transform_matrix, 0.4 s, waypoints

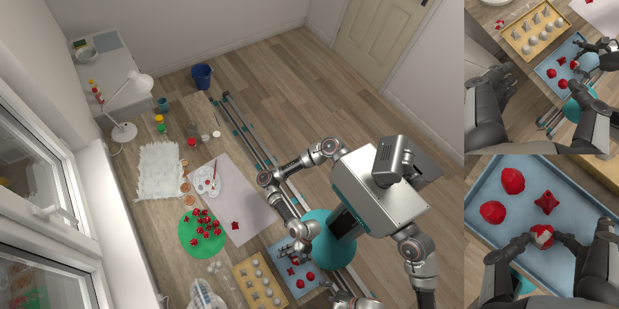R 413 61 21, 34 31 -89, 68 -73 0, 37, tips 0 -28 145, 23 92 138, 0 26 147, -23 92 138. L 459 245 192, 40 -47 -79, -72 -69 5, 89, tips 0 54 145, 23 -52 147, 0 -52 147, -23 -52 147. Base. Camera 828 156 1523, -24 -46 -86, -89 46 0
right matrix: 0.647 0.685 0.336 0.413 0.610 -0.729 0.311 0.061 0.458 0.004 -0.889 0.021; gripper: 0.037; thumb: 0.000 -0.028 0.145; index: 0.023 0.092 0.138; middle: 0.000 0.026 0.147; ring: -0.023 0.092 0.138
left matrix: 0.566 -0.722 0.399 0.459 -0.548 -0.691 -0.472 0.245 0.616 0.049 -0.787 0.192; gripper: 0.089; thumb: 0.000 0.054 0.145; index: 0.023 -0.052 0.147; middle: 0.000 -0.052 0.147; ring: -0.023 -0.052 0.147
base: 0.000 0.000 0.000

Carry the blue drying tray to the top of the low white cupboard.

right matrix: 0.647 0.685 0.336 0.413 0.610 -0.729 0.311 0.061 0.458 0.004 -0.889 0.022; gripper: 0.047; thumb: 0.000 -0.032 0.145; index: 0.023 0.097 0.134; middle: 0.000 0.032 0.147; ring: -0.023 0.097 0.135
left thumb: 0.000 0.055 0.145; index: 0.023 -0.053 0.147; middle: 0.000 -0.053 0.147; ring: -0.023 -0.053 0.147
